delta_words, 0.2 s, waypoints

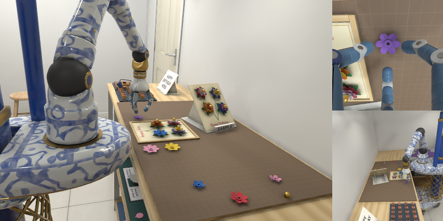R -105 343 1018, 0 100 -1, 23 1 97, 47, tips 0 -31 146, 27 15 146, -27 15 147. Base. Camera 402, 2 32 95, 100 -7 0

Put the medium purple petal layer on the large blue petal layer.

R left 1 down 16 cw 1 open 1t500500500i500500500m500500500 B500500500
